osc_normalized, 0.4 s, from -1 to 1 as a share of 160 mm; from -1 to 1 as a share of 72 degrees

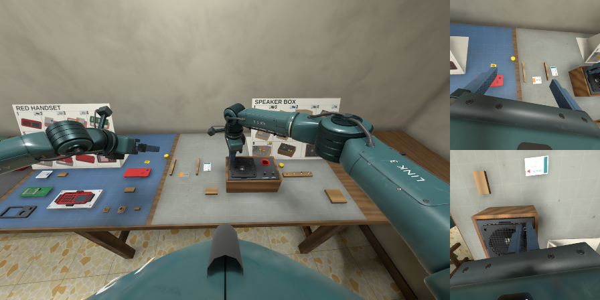R 566 -29 103, -1 2 -100, 98 19 0, 8. L 509 298 217, 67 -19 -71, -25 -97 3, 110. Base. Head 0 43. Camera 112 1 571, 73 0 -68, 0 -100 0

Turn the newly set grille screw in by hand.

[0.003, 0.004, -0.001, -0.002, 0.010, -0.669, 1.00, 0.000, 0.000, 0.000, 0.000, 0.000, 0.000, -1.00, 0.000, 0.000, 0.000, 0.000, 0.000]
